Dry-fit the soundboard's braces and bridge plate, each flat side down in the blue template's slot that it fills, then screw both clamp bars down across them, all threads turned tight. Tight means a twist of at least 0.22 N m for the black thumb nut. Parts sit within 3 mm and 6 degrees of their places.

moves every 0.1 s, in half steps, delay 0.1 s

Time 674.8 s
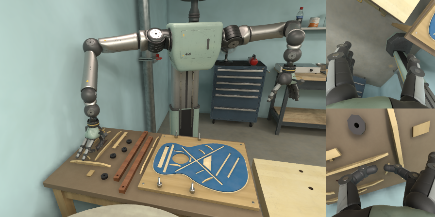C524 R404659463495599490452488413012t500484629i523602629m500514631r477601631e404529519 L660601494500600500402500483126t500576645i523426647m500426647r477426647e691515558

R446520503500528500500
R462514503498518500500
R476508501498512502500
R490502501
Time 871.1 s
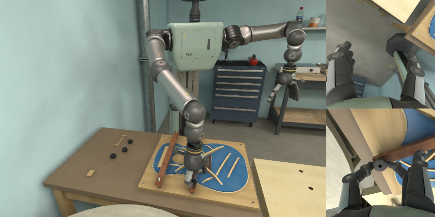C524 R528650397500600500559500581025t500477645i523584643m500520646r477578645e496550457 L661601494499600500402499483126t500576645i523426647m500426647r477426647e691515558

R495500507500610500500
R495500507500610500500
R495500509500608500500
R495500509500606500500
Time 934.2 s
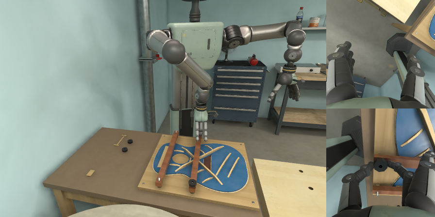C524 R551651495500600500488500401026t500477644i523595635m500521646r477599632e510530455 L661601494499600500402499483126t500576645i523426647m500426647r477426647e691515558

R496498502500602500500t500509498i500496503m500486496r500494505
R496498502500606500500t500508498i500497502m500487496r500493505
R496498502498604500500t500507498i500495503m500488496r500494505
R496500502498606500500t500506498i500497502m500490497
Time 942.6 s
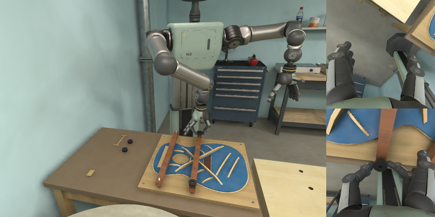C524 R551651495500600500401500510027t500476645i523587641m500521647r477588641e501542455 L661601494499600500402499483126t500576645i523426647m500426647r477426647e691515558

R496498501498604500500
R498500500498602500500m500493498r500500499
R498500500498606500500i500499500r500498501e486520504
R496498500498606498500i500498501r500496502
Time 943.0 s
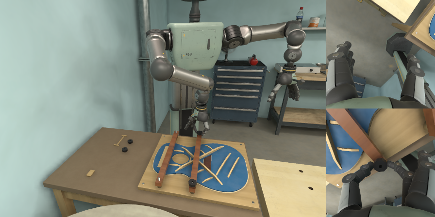C524 R551651495500600500437500577027t500476645i523588640m500521646r477591638e497548456 L661601494499600500402499483126t500576645i523426647m500426647r477426647e691515558

R496498500498604498500i500497501r500494503e496506502
R498498500500604500500e502496498
R498498500500604500500
R498498500500604500500e498500500
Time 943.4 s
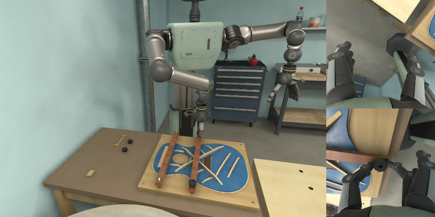C524 R551651494500600500509500600028t500476645i523584641m500522647r477586641e495550457 L661601494499600500402499483126t500576645i523426647m500426647r477426647e691515558

R496498501500604500500e502492498
R498498500498606500500t500503499i500501500m500493498
R498498500498604500500i500502499m500493498r500501500e502496498
R498498500500606498500e500492498
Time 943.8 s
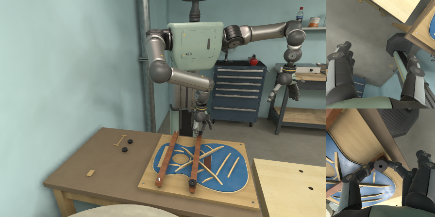C524 R551651494500600501582500557028t500476645i523585641m500522647r477585641e495550457 L661601494499600500402499483126t500576645i523426647m500426647r477426647e691515558

R496498501500606498500i500502499m500494498r500502499
R496500501500602500500e500500500
R496500502498604500500m500493498e506498499
R498498502498604500500t500504499i500499501m500491497r500500501
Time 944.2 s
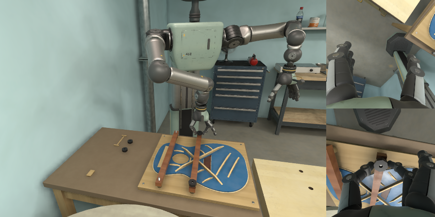C524 R551651494500600501600500492028t500477645i523587640m500522647r477587640e494551457 L661601494499600500402499483126t500576645i523426647m500426647r477426647e691515558

R496500502500606500500t500505499i500496502m500489497r500496502e489518505
R496500502500598500500i500494503r500494503e502498500
R496500502500560500500t500506499i500494503m500488497r500496502
R496500502500522500500i500494503m500489497r500495502e504492498
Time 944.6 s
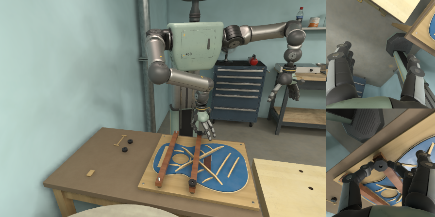C524 R551651494500600501569500428027t500477645i523583642m500522646r477583642e494552457 L661601494499600500402499483126t500576645i523426647m500426647r477426647e691515558

Rt500505498m500490497r500496502
Rt500504499i500498501m500492498r500497501
Rt500502499i500501500m500494498r500501500
R496498500500498498500t500501500m500498500
R498498500500494498500t500499500m500499500
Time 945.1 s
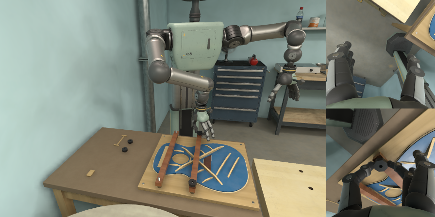C524 R551651495500600501566501425027t500477645i523580644m500522647r477580644e494551457 L661601494499600500402499483126t500576645i523426647m500426647r477426647e691515558

R498498500500486500500m500501500
R498498500500472500500t500499500
R498498500500440500500t500499500m500501500
R500498502500412498500t500497500m500503500e515476494
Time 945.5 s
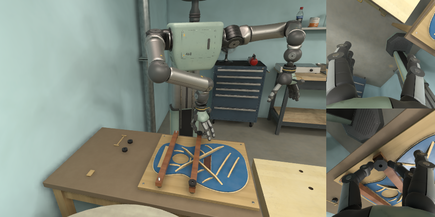C524 R551651494501600501575500434030t500475645i523581644m500523647r477582644e494550457 L661601494499600500402499483126t500576645i523426647m500426647r477426647e691515558

R500498502500398498500t500495500m500504500
R500496500500398500500t500495500m500504500
R498496500500396500500t500497500i500505497m500502500r500505497e522468495
R498498502500394500500t500499500i500512493r500512492
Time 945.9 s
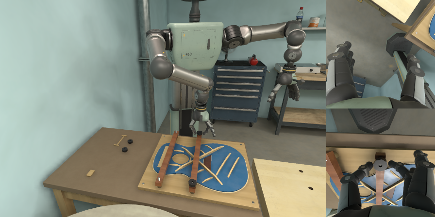C524 R552651494501600501600499497037t500472645i523581644m500527647r477582644e497545455 L661601494499600500402499483126t500576645i523426647m500426647r477426647e691515558

R498498502500396500500i500516490r500514492
R498498502500396500500i500513491r500513491
R498500500500394500500i500511492r500510493e524470499
R498500500498396500500i500507494r500507494
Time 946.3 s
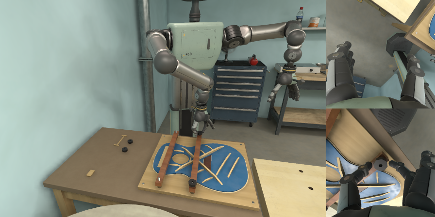C524 R551651494500600501566499575039t500470645i523596635m500528647r477596635e503538455 L661601494499600500402499483126t500576645i523426647m500426647r477426647e691515558

R498498502498396500500i500505496
R498498502500394500500e527470503
R498498500500398500500e512482500
R498500502500398500500r500501499e502498500
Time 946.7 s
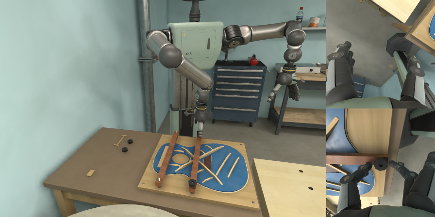C524 R551651494500600500503500600039t500470645i523602630m500528647r477601630e507533455 L661601494499600500402499483126t500576645i523426647m500426647r477426647e691514558

R496500502500394500500e494506499
R496500500500394500500e498502500
R498498502500396500500i500500499e504492499
R498498502500396500500e500498500
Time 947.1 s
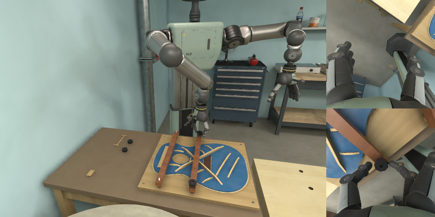C524 R551651494501600500426500567039t500470645i523602630m500528647r477602629e508532455 L661601494499600500402499483126t500576645i523426647m500426647r477426647e691515558

R498498502500394500500i500501499
R498500502500396500500e498504500
R498500502498396500500
R496500502500396500500e492508499
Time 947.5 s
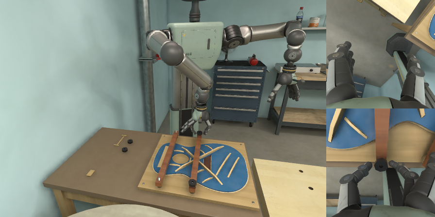C524 R551651495501600500400501494039t500470645i523603628m500528647r477602629e508532455 L661601494499600500402499483126t500576645i523426647m500426647r477426647e691515558

R496498502500398500500
R496500502500398500500e496502499
R498500500500396500500e500504502
R498500502500396500500e496502499
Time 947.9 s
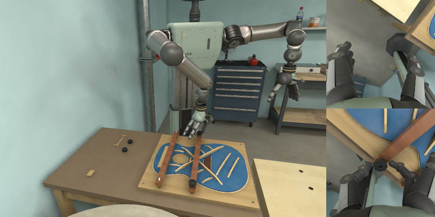C524 R551651495501600500425501434039t500470645i523603629m500528647r477602629e508532455 L661601494499600500402499483126t500576645i523426647m500426647r477426647e691514558

R498498502500396500500e502500502
R498498502500402500500
R498498500500438500500
hold
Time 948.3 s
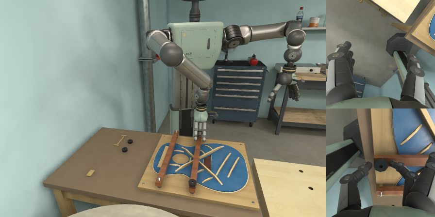C524 R551651495501600501498501400039t500470645i523603629m500528647r477602629e509531455 L661601494499600500402499483126t500576645i523426647m500426647r477426647e691514558

hold
hold
R496500502t500504500m500496500
R496500502498502500500t500505500m500494500
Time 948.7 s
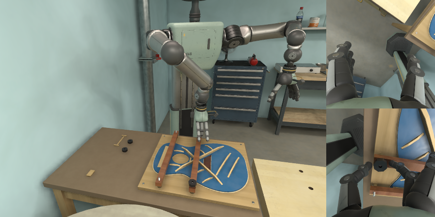C524 R551651495501600501501501400039t500470645i523603629m500528647r477602629e509531455 L661601494499600500402499483126t500576645i523426647m500426647r477426647e691514558

R496500502498506500500t500505500
R498500502500510500500t500505500m500494500
R498498502500514500500t500505500m500494500
R498498502500526500500t500501500m500498500
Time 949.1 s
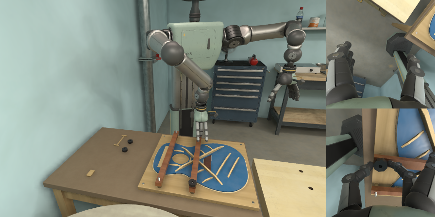C524 R551651495500600500495500400029t500476645i523603629m500522647r477602629e509531455 L661601494499600500402499483126t500576645i523426647m500426647r477426647e691514558

R498500502500558500500t500512496i500497503m500480492r500498502
R498500502500590500500t500524489i500494505m500463480r500495504
R496500502500606498500t500533483i500494505m500452468r500494505
R496498502500608498500i500494505m500454469r500494505
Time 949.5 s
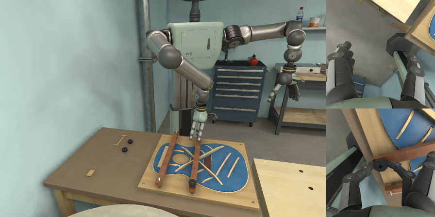C524 R551651495500600501449501414025t500477644i523600632m500520646r477600631e506535455 L661601494499600500402499483126t500576645i523426647m500426647r477426647e691514558

R498498502498608500500t500532484i500494505m500453470r500494505
R498498502498608500500i500494505r500493505
R498498502500610500500i500493505r500493505
R498498502500610498500r500493504
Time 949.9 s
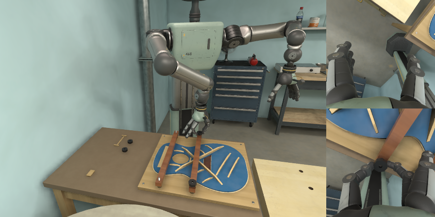C524 R551651495500600500402500478024t500478644i523593637m500520646r477592637e501542455 L661601494499600500402499483126t500576645i523426647m500426647r477426647e691515558

R496498502498608500500r500493504e488522503
R496496502498610500500i500497502r500493504
R498498502500606500500i500497502m500454470r500493504
R498498500500606498500r500493504
